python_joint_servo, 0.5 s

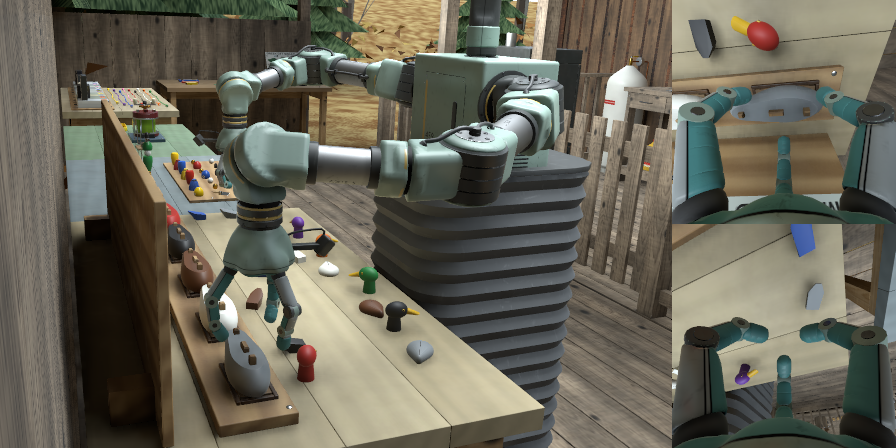R joints 103 72 -113 105 -117 95 -36, 430 -438 97, -1 0 -100, -77 -64 0, 39, tips 0 -27 132, 24 14 133, -23 14 133. L joints 80 45 -76 64 -137 114 95, 595 392 98, 0 -1 -100, -42 91 -1, 81, tips 0 48 146, 42 -25 146, -42 -24 147. Torso joints 403. Base. Camera 829 1241 507, -36 -89 -28, -93 36 4
right.servo_j([1.802, 1.257, -1.971, 1.827, -2.041, 1.652, -0.635])
right.gripper.move(0.039)
right.move_thumb(0.000, -0.027, 0.132)
right.move_index(0.024, 0.014, 0.133)
right.move_middle(-0.023, 0.014, 0.133)
left.servo_j([1.394, 0.779, -1.318, 1.116, -2.389, 1.989, 1.664])
left.gripper.move(0.081)
left.move_thumb(0.000, 0.048, 0.146)
left.move_index(0.042, -0.025, 0.146)
left.move_middle(-0.042, -0.024, 0.147)
torso.move(0.403)
base.move(0.000, 0.000, 0.000)

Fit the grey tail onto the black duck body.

right.servo_j([1.658, 1.287, -1.992, 1.670, -2.001, 1.456, -0.722])
right.move_thumb(0.000, -0.027, 0.133)
right.move_index(0.024, 0.013, 0.133)
left.servo_j([1.487, 0.993, -1.419, 1.588, -2.291, 2.026, 1.142])
left.gripper.move(0.082)
left.move_thumb(0.000, 0.049, 0.146)
left.move_middle(-0.043, -0.025, 0.146)
torso.move(0.407)
